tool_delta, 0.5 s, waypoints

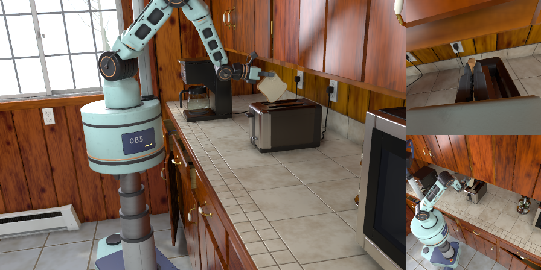R 302 233 1551, 97 18 16, 16 0 -99, 3. Camera 546, -2 30 95, 100 5 0

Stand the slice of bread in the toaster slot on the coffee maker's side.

R467499543500489500501
